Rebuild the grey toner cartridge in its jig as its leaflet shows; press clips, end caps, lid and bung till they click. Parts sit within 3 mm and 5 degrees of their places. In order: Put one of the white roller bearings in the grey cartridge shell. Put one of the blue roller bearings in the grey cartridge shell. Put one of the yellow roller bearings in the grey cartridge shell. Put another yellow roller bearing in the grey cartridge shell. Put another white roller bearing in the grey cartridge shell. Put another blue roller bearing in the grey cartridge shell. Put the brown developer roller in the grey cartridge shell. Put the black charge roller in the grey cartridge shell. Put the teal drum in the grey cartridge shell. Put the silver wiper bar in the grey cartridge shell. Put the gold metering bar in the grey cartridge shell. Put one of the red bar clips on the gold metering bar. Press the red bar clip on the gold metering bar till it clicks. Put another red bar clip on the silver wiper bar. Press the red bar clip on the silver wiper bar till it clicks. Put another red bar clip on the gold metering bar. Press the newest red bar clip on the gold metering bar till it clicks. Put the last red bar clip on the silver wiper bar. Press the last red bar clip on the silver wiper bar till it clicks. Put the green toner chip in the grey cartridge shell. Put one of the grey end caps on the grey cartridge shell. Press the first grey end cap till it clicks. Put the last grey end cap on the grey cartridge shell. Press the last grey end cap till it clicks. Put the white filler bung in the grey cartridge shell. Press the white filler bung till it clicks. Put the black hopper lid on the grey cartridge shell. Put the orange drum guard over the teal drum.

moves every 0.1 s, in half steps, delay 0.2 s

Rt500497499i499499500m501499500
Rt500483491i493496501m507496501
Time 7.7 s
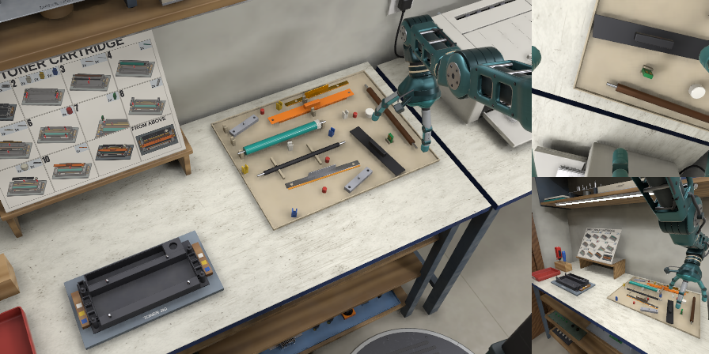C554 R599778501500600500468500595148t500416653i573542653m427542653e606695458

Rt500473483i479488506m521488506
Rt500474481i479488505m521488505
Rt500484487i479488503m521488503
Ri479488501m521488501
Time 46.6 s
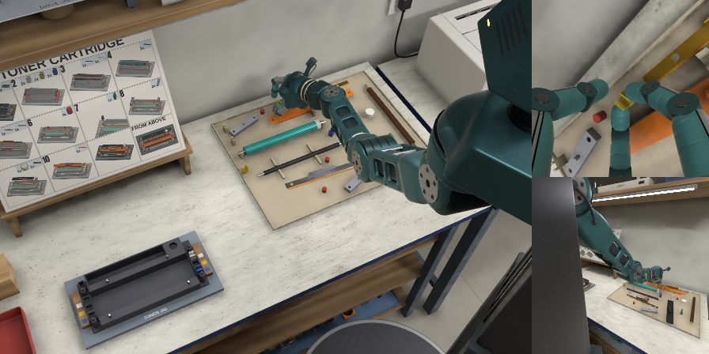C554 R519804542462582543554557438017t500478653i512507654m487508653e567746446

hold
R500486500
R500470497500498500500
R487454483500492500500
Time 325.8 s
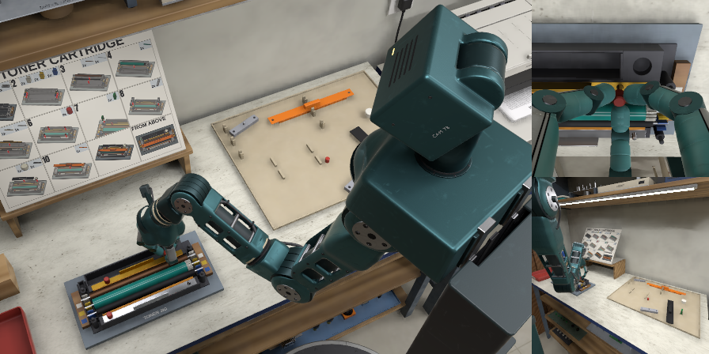C554 R454795416499600500600501495011t500485651i511506651m488507651e525765387

hold
hold
hold
hold
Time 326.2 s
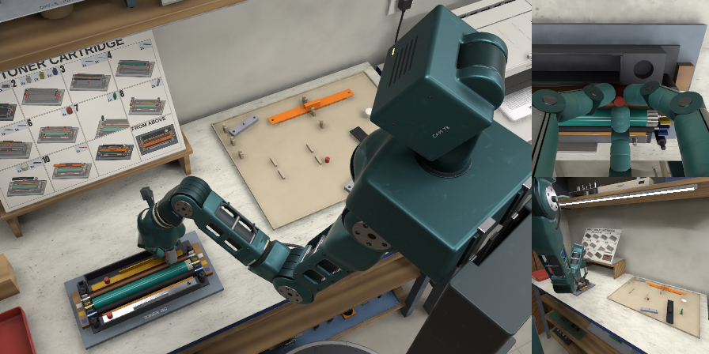C554 R454797416499600500600501495011t500485651i511506651m488507651e526765387

Rt500497500i503501500m498501500
hold
Ri503502500m497502500
Rt500498501i504502501m497502501
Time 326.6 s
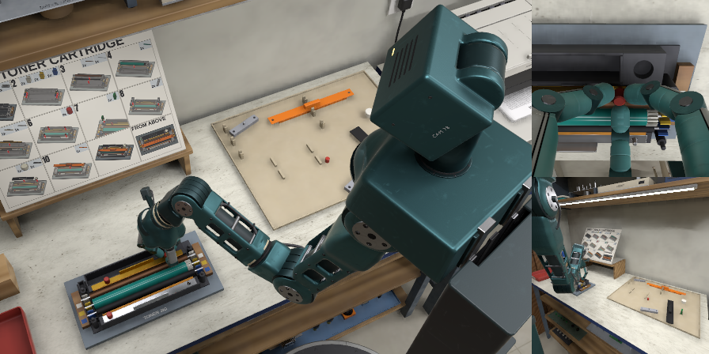C554 R454796416499600500600501495013t500484651i512507651m487507651e526765387

Rt500498501
Rt500498501i503502501m498501501
Ri502501501m498501501
hold
hold
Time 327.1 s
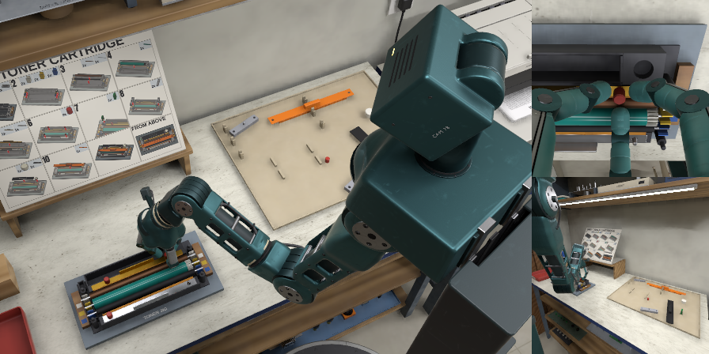C554 R454796416499600500600501495021t500481652i516510652m484509652e526765387

R500492500
R500484500
R498480499
R498484499
R500490500
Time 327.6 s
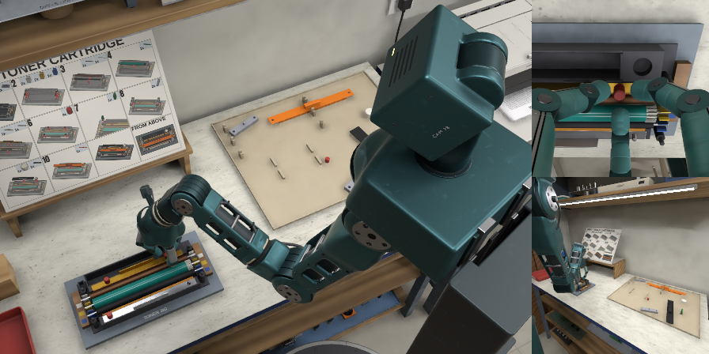C554 R454794416499600500600501494023t500480652i517510652m483510652e526765387

R500496500
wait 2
Rt500504500i496498500m504498500
hold
Rt500504500i496498500m504498500
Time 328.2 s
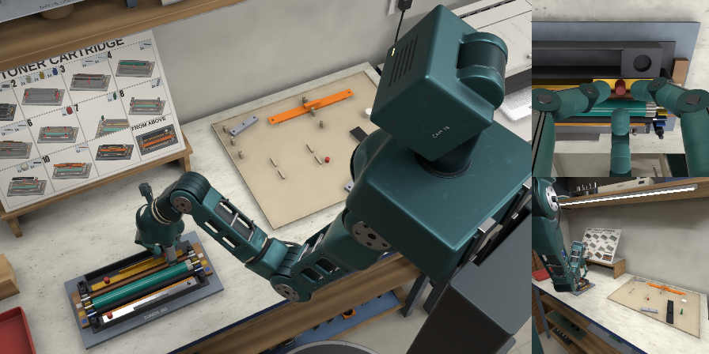C554 R454792415499600500600501494023t500480652i517510652m483510652e525765387

Rt500504500i496498500m504498500
Rt500504500i496498500m504498500
Rt500504500i496498500m504498500
Rt500504500i496498500m504498500
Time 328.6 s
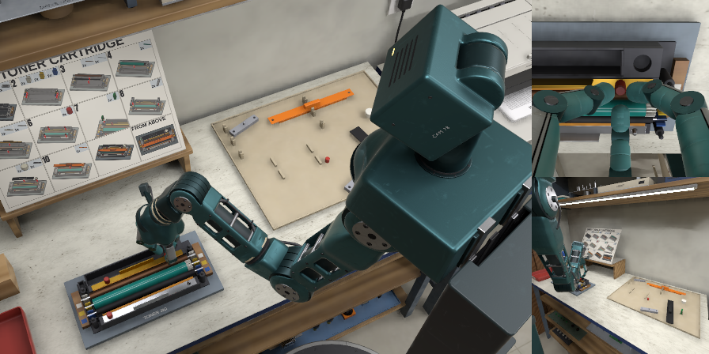C554 R454792415499600500600501495013t500485652i513508652m487508652e525765387

Rt500504500i496498500m504498500
Rt500504500i496497500m504498500
Rt500504500i495497500m504497500
Rt500501500i498499499m501499499
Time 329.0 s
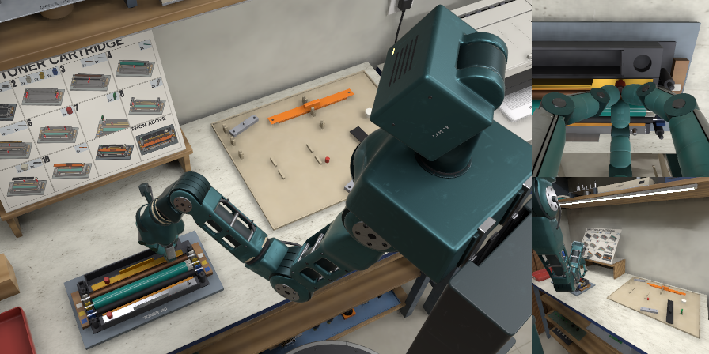C554 R454792415499600500600501494003t500490652i509505653m491505653e525765387

Rt500509495i488493492m512493492
Rt500520488i475485481m525485481
R500502500t500529479i465480467m535480467
R500504500t500530477i463479463m536479464
R500508500
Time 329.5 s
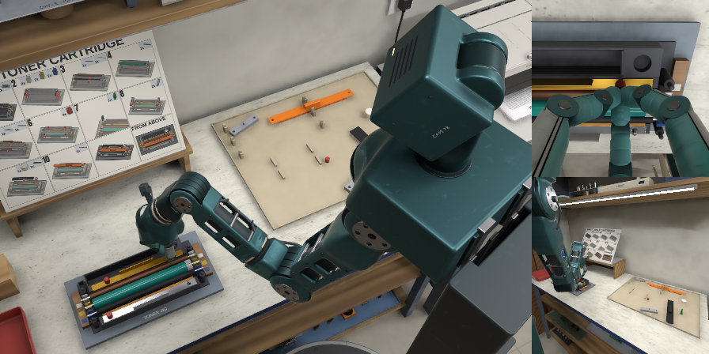C554 R454792415499600500600501494000t500494652i506503652m494503652e525765387

R500512500i464479464
R500514500t500529478
R500512500m535480465
Rt500529479i465480465m535480466
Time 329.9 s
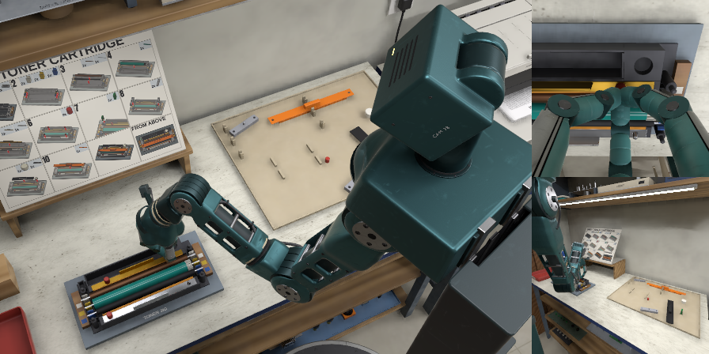C554 R454794415499600501600501495000t500494651i505503652m495503652e525765387

Rt500525482i468482471m532482471
Rt500522486i472484477m528484477
Rt500518489i476486482m524486482
R500508500t500516491i479488485m521488485
R500502500t500504496i492495493m509495493
R500498500t500491500i507504499m494504499
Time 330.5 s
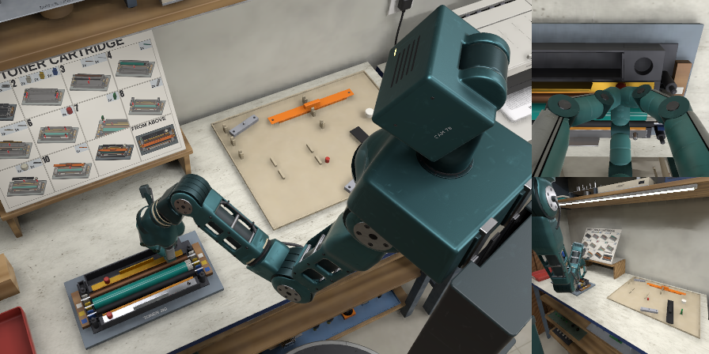C554 R454794415499600501600501495000t500494652i505503652m494503652e525765387

R502494501t500487501i512507501m488507501
R502490501m489506501
hold
Rt500498500
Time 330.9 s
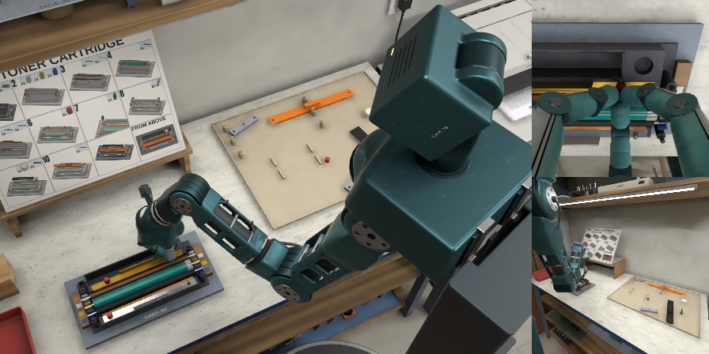C554 R454794416500600500600501495008t500486652i510506651m490506651e525765387

hold
hold
R511492508500502500500
R526486522500504500500
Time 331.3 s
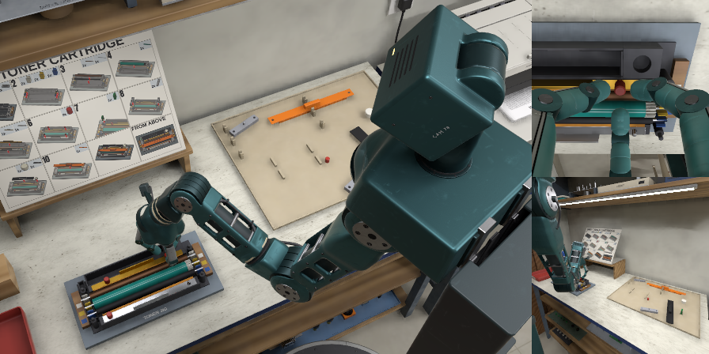C554 R454793416499600500600501494023t500480653i517510653m483510652e525765387

R553486543500506500500
R575492564500508500500
R588496576500510500500
R595498581500512500500
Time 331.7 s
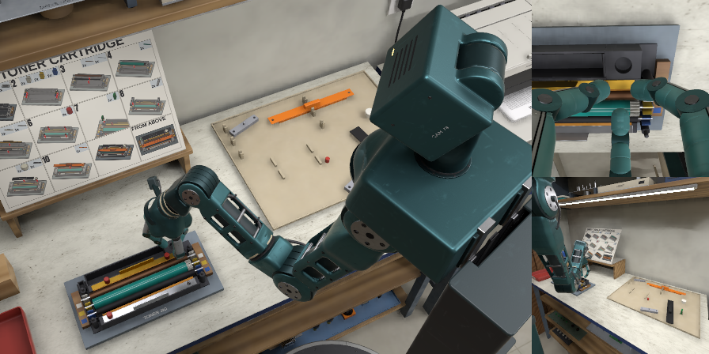C554 R460791420499600501600501492023t500480653i517510653m483510652e527766389

R596500582500514500500
R596502582500516497500
R595500584500518497500
R594500585501520498500
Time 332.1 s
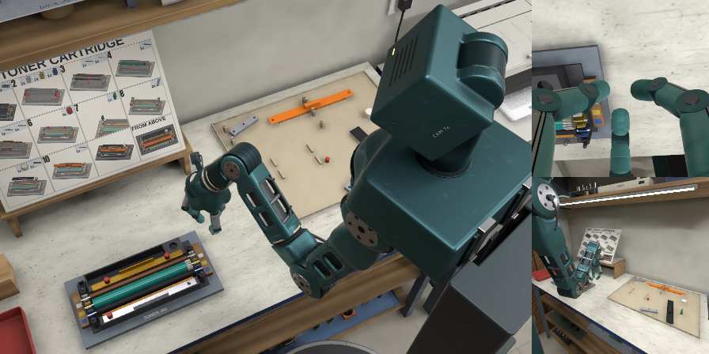C554 R480790437498600500599502483023t500480653i517510653m483510652e536767391

R594500585501522498500
R594500585501524498500
R594500585501526498500
R594500585501526498500
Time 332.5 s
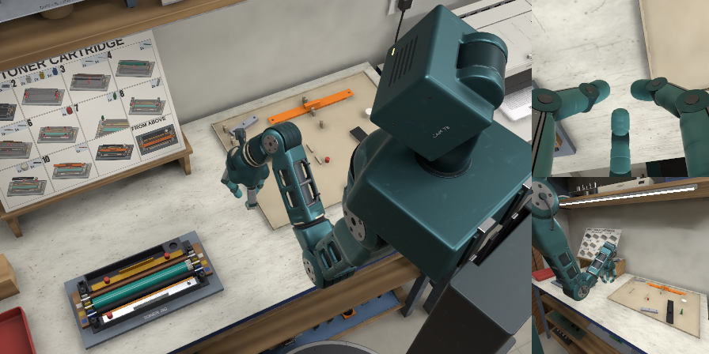C554 R501790454499600500595501469023t500480653i517510653m483510652e542767397

R592500584501528498500
R593500583501530498500
R596504582501530498500
R595508581500530500500
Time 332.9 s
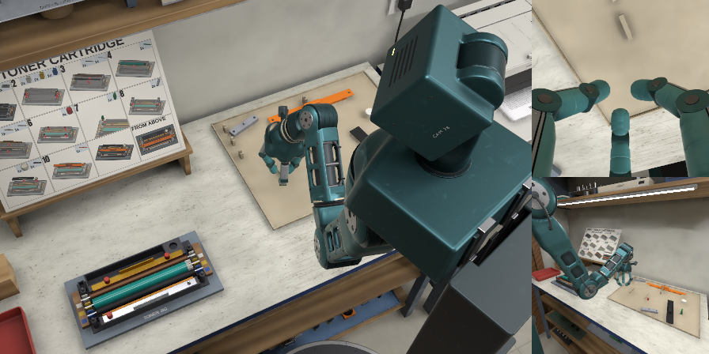C554 R522790472499600500587501451023t500480653i517510653m483510652e547764406

R590520577500528500500
R581534569501526498500
R556542546501520498500
R530540524501514498500
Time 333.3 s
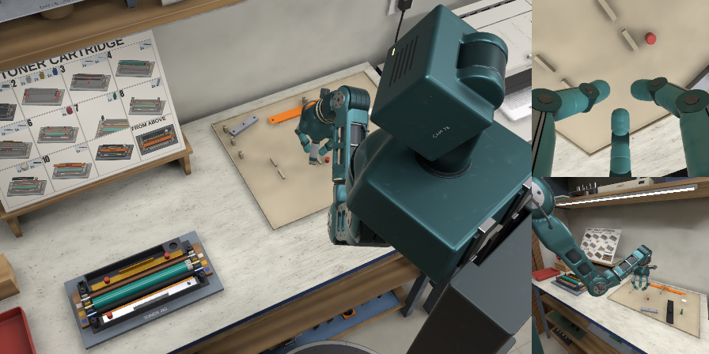C554 R540792487499600500576501435023t500480653i517510653m483510652e554759416

R509524509
R499508502
hold
hold
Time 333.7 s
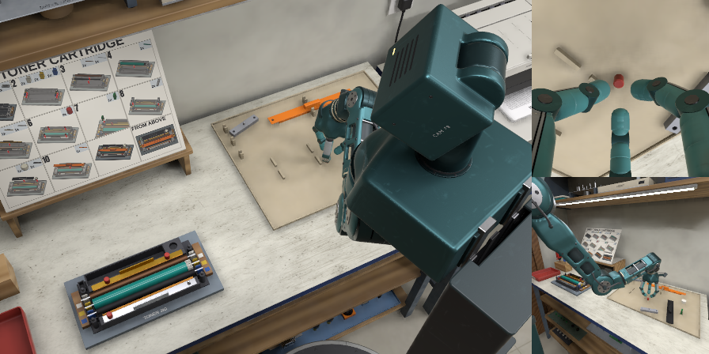C554 R551800495499600499566500425023t500480653i517510653m483510652e556758418

hold
hold
R499510502501500498500
R499520502
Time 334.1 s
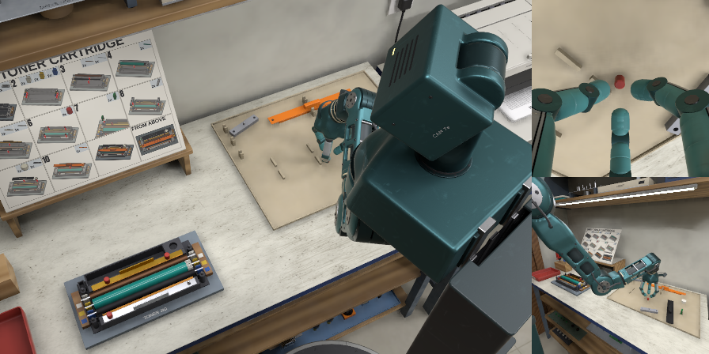C554 R551800495499600500566500425023t500480653i517510653m483510652e556758418

R497528500
R500528500
R500522500
R500514500
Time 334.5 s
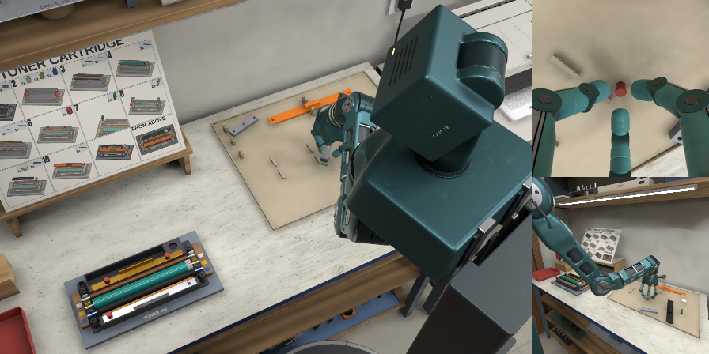C554 R551805495500600500567500425023t500480653i517510653m483510652e556758417

R500508500
hold
hold
hold
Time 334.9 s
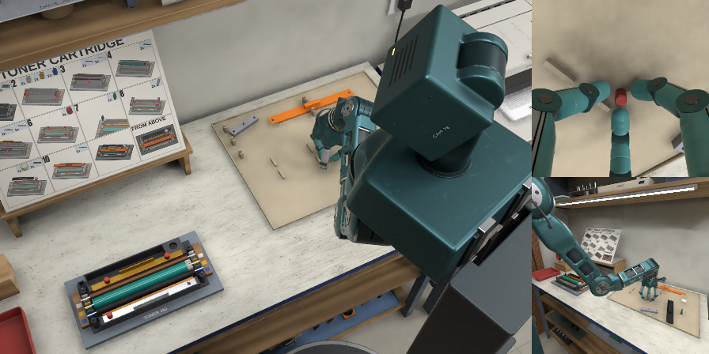C554 R551807495500600500566500425023t500480653i517510653m483510652e556759417

Rt500505500i495497500m504498501
hold
Rt500505500i495497500m504498500
Rt500503499i495497498m505497498
Rt500513494i484491491m516491491
Rt500503499i496498498m504498498
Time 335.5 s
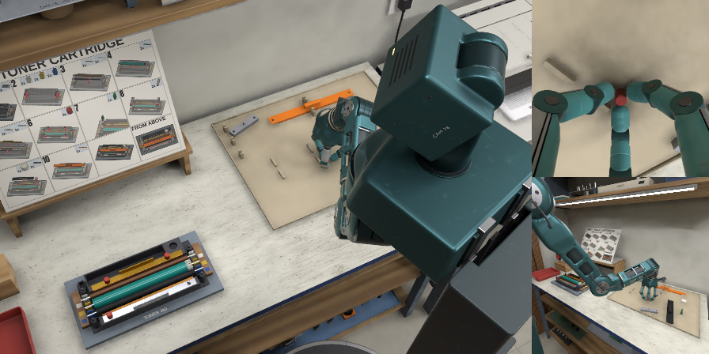C554 R551807495500600500566500425014t500485653i513508653m486508653e556759417

Rt500509496i489493494m511494494
Rt500516491i481489487m520489487
Rt500518490i479488485m522487485
Rt500516491i481489487m520489487
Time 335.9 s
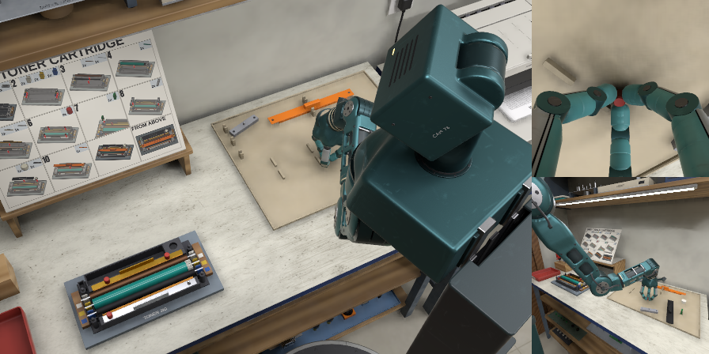C554 R551807495500600500566500425007t500487652i510506651m489506651e556759417

Rt500515492i482490488m518489488
Rt500514492i483490489m517490488
Ri484491489m517490489
R500492500t500513493i485491490
R500480500
R495458494500496500500
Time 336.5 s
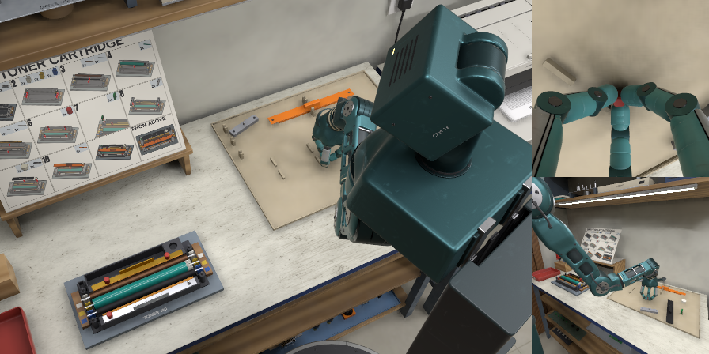C554 R551807495500600500566500425006t500488651i509505651m490506651e556759417

R484434481500492500500
R464428461500484500500
R441446435500478500500
R425468413498472499500
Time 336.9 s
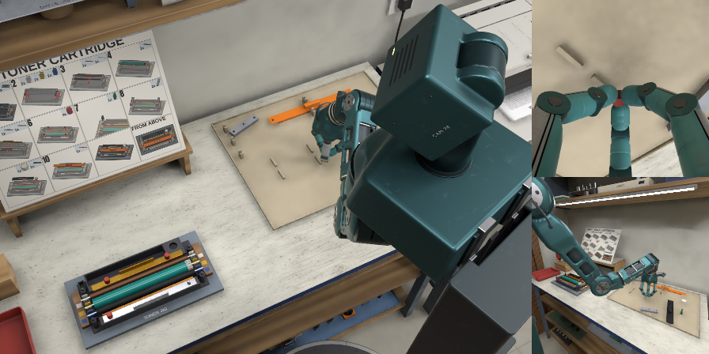C554 R549799494500600501569501427006t500488651i509505651m490506651e556759417

R419484404497470500500
R417494403497470500500
R418500401497470500500
R420504402497472500500
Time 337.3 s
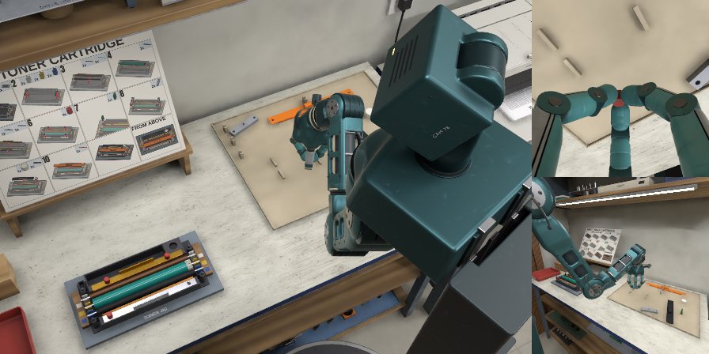C554 R534790478500600501581501442006t500488651i509505651m490506651e551763408

R420504402497472500500
R421502401499474502500
R421502401499474502500m516490489
R421502401497476500500
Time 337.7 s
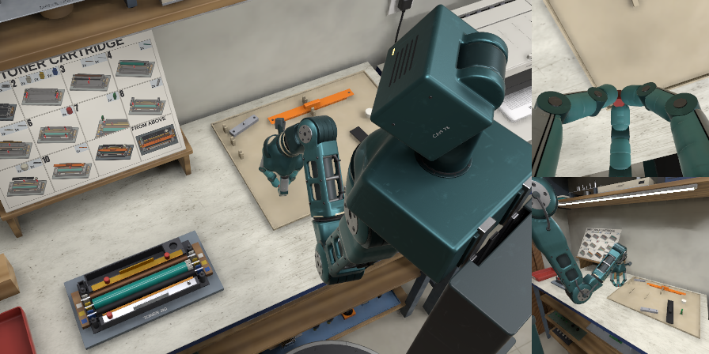C554 R517790458501600501592500460006t500488651i509505651m490506651e546767396

R420500402498478499500
R420500402499482502500
R421502401499482502500
R423502402499484502500
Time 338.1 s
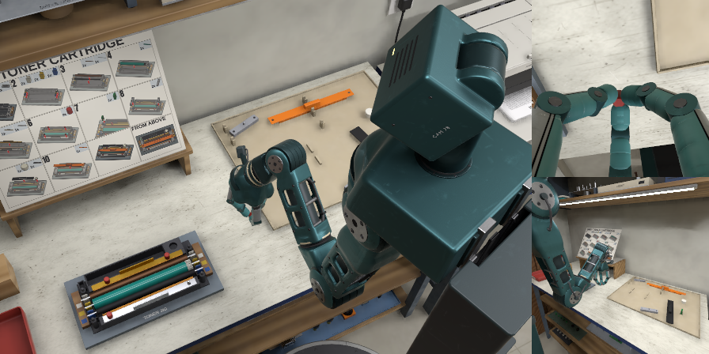C554 R499790437501600501597499477006t500488651i509505651m490506651e544769386

R422502404499486502500
R420504405499488502500t500514492m516489489
R423506409499490502500m516489489
R438514425499494502500m516489489
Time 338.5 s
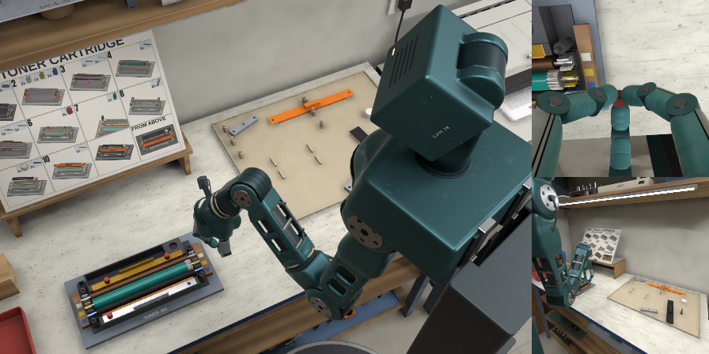C554 R482791416501600501599499489006t500488651i509505651m490506651e543770381

R460524453499496502500m516489489
R481526479m516489489
Rm516489489
Rm516489489
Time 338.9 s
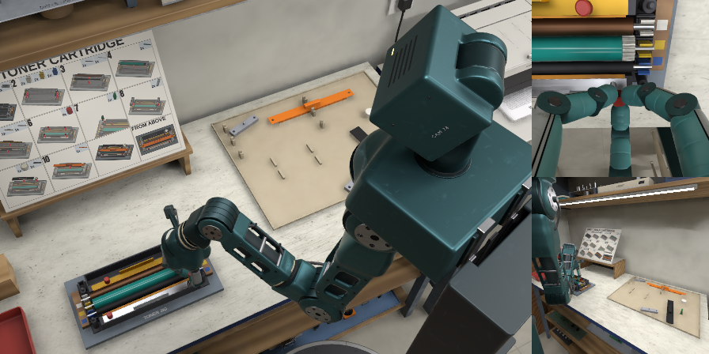C554 R468794401501600502600499494006t500488651i509505651m490506651e539769379

R500500500m516489489
Rm516489489
R500502500m516489489
R500508503m516489489
R500510503m516489489
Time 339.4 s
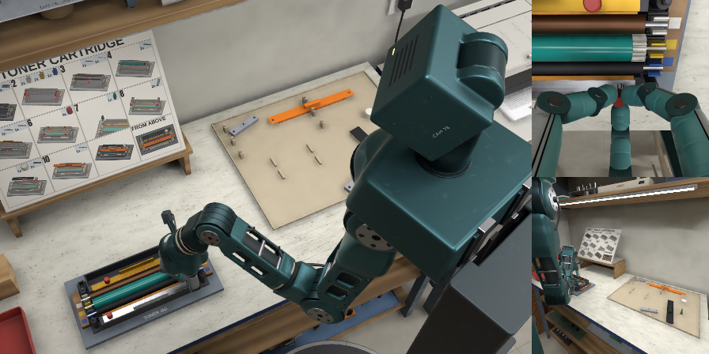C554 R468795400500600501600500494006t500488651i509505651m490506651e539769378

R499510502m516489489
R500510500m516489489
R500510500m516489489
R500508500m516488489
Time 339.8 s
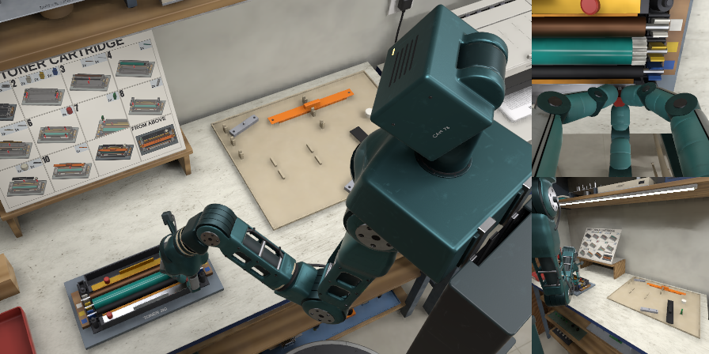C554 R468797401500600501600500494006t500488651i509505651m490506651e540769378

Rm516488489
Rm516488489
Rm516488489
Rm516488489
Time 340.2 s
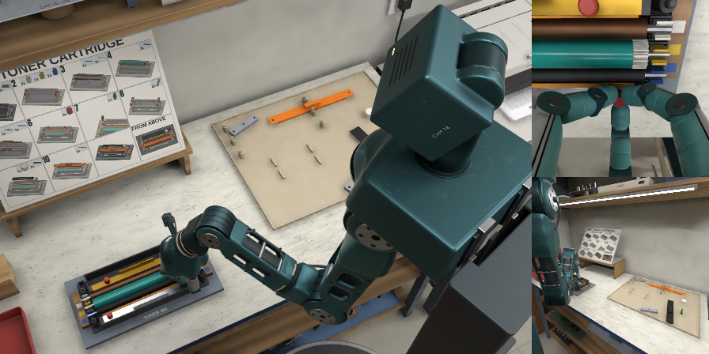C554 R468799401500600501600500494006t500488651i509505651m490506651e541770378

Rt500507496i492495495m509494495
Rt500499500i499500500m501500500
Ri501500500m499500500
Rt500499500i501501500m499501500
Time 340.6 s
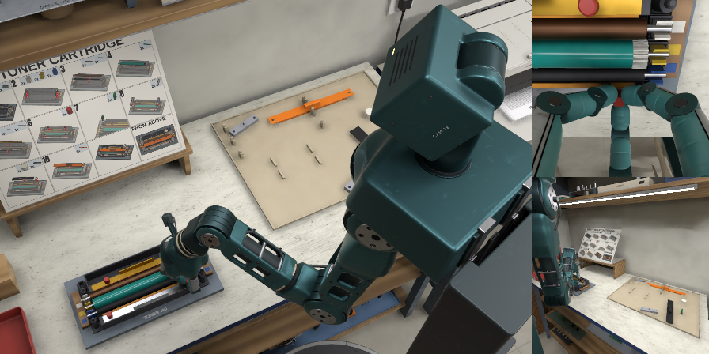C554 R468799401500600501600500494007t500488651i509505651m489506651e541770378

Rt500499500i501501500m499501500
hold
Rt500499500
Ri500500499
